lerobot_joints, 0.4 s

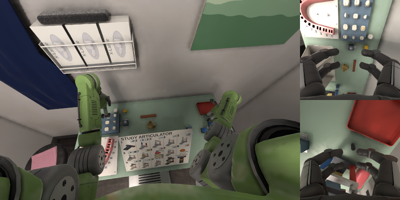R joints 45 3 57 26 33 -104 56, 416 -532 888, 0 0 -100, 37 -93 0, 29, tips 19 -22 130, 18 22 131, -18 22 130, -18 -22 131. L joints 3 -28 92 50 119 149 -62, 463 218 1066, 0 0 -100, 100 4 0, 49, tips 18 32 130, 18 -32 131, -18 -32 130, -18 32 131. Torso joints 834. Base. Head -7 56. Camera 104 -10 1670, 56 -7 -83, -12 -99 0
{"right_j1.pos": 45.0, "right_j2.pos": 2.6, "right_j3.pos": 57.2, "right_j4.pos": 26.1, "right_j5.pos": 32.7, "right_j6.pos": -103.8, "right_j7.pos": 56.0, "right_grip.pos": 23, "right_thumb_x.pos": 18.9, "right_thumb_y.pos": -22.4, "right_thumb_z.pos": 130.3, "right_index_x.pos": 18.4, "right_index_y.pos": 22.3, "right_index_z.pos": 130.6, "right_middle_x.pos": -18.4, "right_middle_y.pos": 22.0, "right_middle_z.pos": 130.3, "right_ring_x.pos": -18.4, "right_ring_y.pos": -22.0, "right_ring_z.pos": 130.6, "left_j1.pos": 3.2, "left_j2.pos": -28.2, "left_j3.pos": 91.9, "left_j4.pos": 49.7, "left_j5.pos": 118.7, "left_j6.pos": 149.3, "left_j7.pos": -62.1, "left_grip.pos": 38, "left_thumb_x.pos": 18.2, "left_thumb_y.pos": 32.4, "left_thumb_z.pos": 130.2, "left_index_x.pos": 18.4, "left_index_y.pos": -32.1, "left_index_z.pos": 130.6, "left_middle_x.pos": -18.4, "left_middle_y.pos": -31.8, "left_middle_z.pos": 130.4, "left_ring_x.pos": -18.4, "left_ring_y.pos": 32.0, "left_ring_z.pos": 130.5, "t1.pos": 834.5, "forward.pos": 0.0, "left.pos": 0.0, "turn_left.pos": 0.0, "pan.pos": -6.9, "tilt.pos": 55.7}

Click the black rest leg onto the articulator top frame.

{"right_j1.pos": 46.6, "right_j2.pos": 4.2, "right_j3.pos": 54.3, "right_j4.pos": 22.5, "right_j5.pos": 29.3, "right_j6.pos": -96.9, "right_j7.pos": 77.5, "right_grip.pos": 23, "right_thumb_x.pos": 18.9, "right_thumb_y.pos": -22.4, "right_thumb_z.pos": 130.3, "right_index_x.pos": 18.4, "right_index_y.pos": 22.9, "right_index_z.pos": 130.7, "right_middle_x.pos": -18.4, "right_middle_y.pos": 22.6, "right_middle_z.pos": 130.3, "right_ring_x.pos": -18.4, "right_ring_y.pos": -21.7, "right_ring_z.pos": 130.4, "left_j1.pos": 3.2, "left_j2.pos": -28.2, "left_j3.pos": 91.8, "left_j4.pos": 49.7, "left_j5.pos": 118.7, "left_j6.pos": 149.3, "left_j7.pos": -62.1, "left_grip.pos": 38, "left_thumb_x.pos": 18.2, "left_thumb_y.pos": 32.4, "left_thumb_z.pos": 130.2, "left_index_x.pos": 18.4, "left_index_y.pos": -32.2, "left_index_z.pos": 130.5, "left_middle_x.pos": -18.4, "left_middle_y.pos": -31.8, "left_middle_z.pos": 130.3, "left_ring_x.pos": -18.4, "left_ring_y.pos": 31.7, "left_ring_z.pos": 130.4, "t1.pos": 834.5, "forward.pos": 0.2, "left.pos": 0.0, "turn_left.pos": 0.0, "pan.pos": -6.8, "tilt.pos": 55.7}
